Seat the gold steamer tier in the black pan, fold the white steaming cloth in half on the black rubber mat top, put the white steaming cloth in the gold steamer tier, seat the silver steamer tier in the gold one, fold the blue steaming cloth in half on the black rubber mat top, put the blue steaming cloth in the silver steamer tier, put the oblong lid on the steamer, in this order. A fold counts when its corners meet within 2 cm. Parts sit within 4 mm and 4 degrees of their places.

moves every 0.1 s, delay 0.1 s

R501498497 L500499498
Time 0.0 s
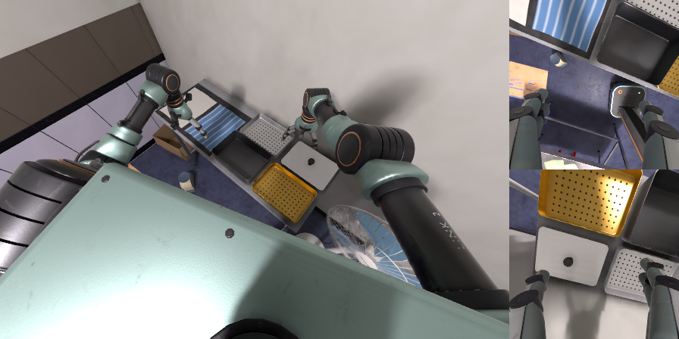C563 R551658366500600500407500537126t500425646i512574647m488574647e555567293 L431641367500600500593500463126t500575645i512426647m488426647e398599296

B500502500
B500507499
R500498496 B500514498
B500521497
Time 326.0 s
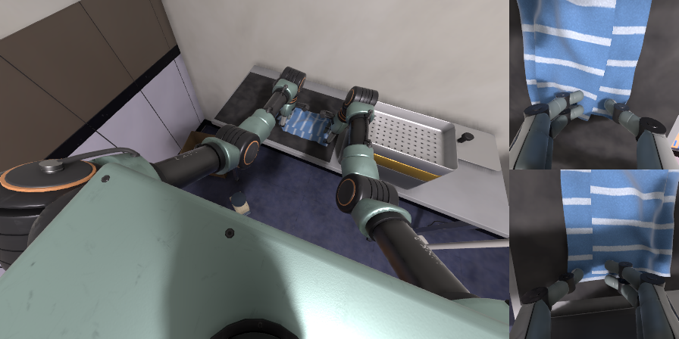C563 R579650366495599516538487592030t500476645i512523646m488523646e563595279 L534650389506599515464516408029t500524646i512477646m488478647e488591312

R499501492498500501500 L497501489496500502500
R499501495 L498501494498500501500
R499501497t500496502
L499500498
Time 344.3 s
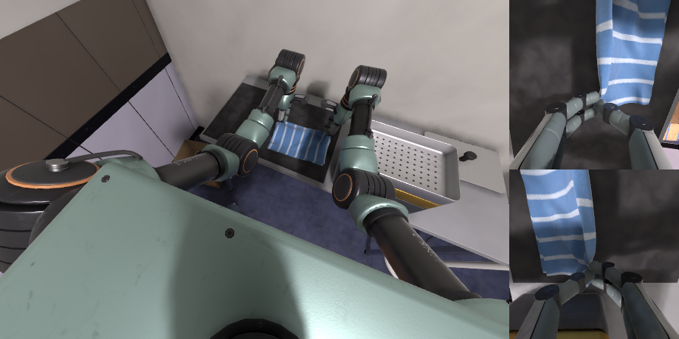C563 R575634363497600507536494593000t500492644i512501646m488503646e561590283 L530634381506600507464509407000t500508644i512499645m488498645e488593310

R512467524510500493500 L513467525510500498500
R513464525510500493500 L514464526510500498500
R512462524509501494500 L513461525509500497500
R512459523509501494500 L511459523509500497500
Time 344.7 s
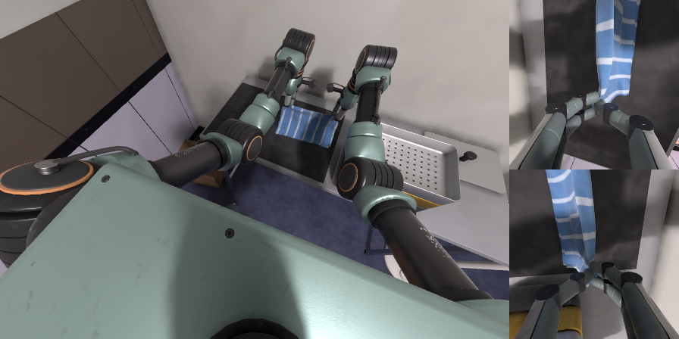C563 R581619375507597521536478591000t500492644i512501646m488502646e562582287 L536619393509597521464523409000t500508644i512499645m488498645e491583316

R511456521508500496500 L510456521508500497500
R510454519507500497500 L510454519507500497500
R510454518507500497500 L509454519507501497500
R508460515507500498500 L508460516506501498500
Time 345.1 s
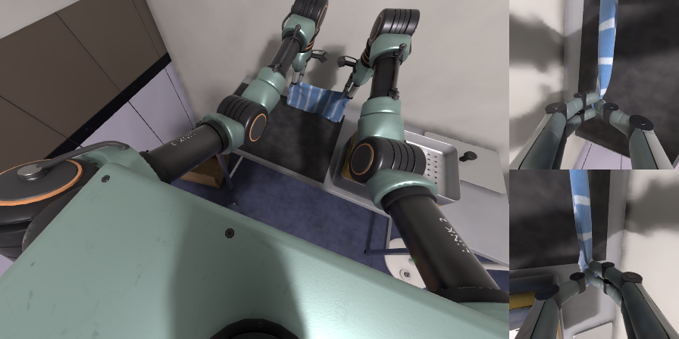C563 R586600385513594532535466587000t500492644i512501646m488502646e565569292 L541600403513594532465534413000t500508644i512499645m488498645e492569321

R506469511505500498500 L506469512505500498500
R504480507503500499500 L504480507
R502490503 L501490502502500499500
R500496500
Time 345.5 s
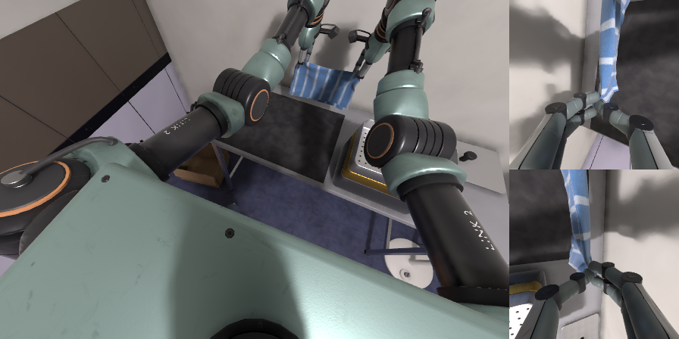C563 R589588390515591538534460585000t500492644i512501646m488502646e567561294 L543588408515592537466540415000t500508644i512500645m488498645e492560323

hold
hold
R499499497
hold
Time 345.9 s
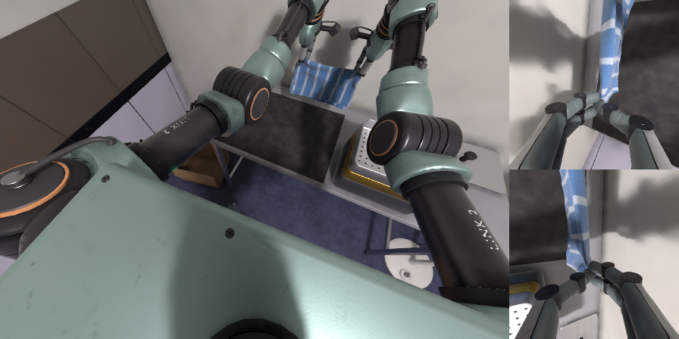C563 R589588390515591538534460585000t500492644i512501646m488502646e567561293 L543588408515591538466541415000t500508644i512500645m488498645e493561323

L499499497
hold
hold
hold
